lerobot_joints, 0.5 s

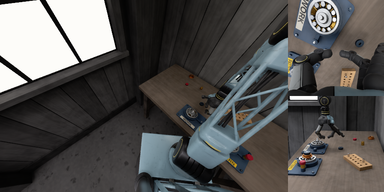R joints 29 23 -9 131 9 27 -28, 444 -282 963, 0 1 -100, 96 -29 0, 19, tips 0 -23 157, 30 124 158, 0 20 160, -30 124 157. Torso joints 547. Base. Camera 13 210 1689, 58 5 -81, 9 -100 0
{"j1.pos": 28.5, "j2.pos": 22.7, "j3.pos": -9.2, "j4.pos": 130.8, "j5.pos": 8.7, "j6.pos": 27.1, "j7.pos": -28.1, "grip.pos": 13, "thumb_x.pos": 0.0, "thumb_y.pos": -22.6, "thumb_z.pos": 157.4, "index_x.pos": 30.3, "index_y.pos": 123.5, "index_z.pos": 158.1, "middle_x.pos": 0.0, "middle_y.pos": 19.9, "middle_z.pos": 160.1, "ring_x.pos": -30.3, "ring_y.pos": 124.5, "ring_z.pos": 157.2, "t1.pos": 547.2, "forward.pos": 0.0, "left.pos": 0.0, "turn_left.pos": 0.0}

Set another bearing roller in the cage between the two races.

{"j1.pos": 40.1, "j2.pos": 29.3, "j3.pos": -7.5, "j4.pos": 119.0, "j5.pos": 6.8, "j6.pos": 31.8, "j7.pos": -41.4, "grip.pos": 12, "thumb_x.pos": 0.0, "thumb_y.pos": -22.8, "thumb_z.pos": 157.0, "index_x.pos": 30.3, "index_y.pos": 124.6, "index_z.pos": 157.7, "middle_x.pos": 0.0, "middle_y.pos": 19.9, "middle_z.pos": 160.0, "ring_x.pos": -30.3, "ring_y.pos": 124.4, "ring_z.pos": 157.3, "t1.pos": 547.7, "forward.pos": 0.0, "left.pos": 0.0, "turn_left.pos": 0.0}
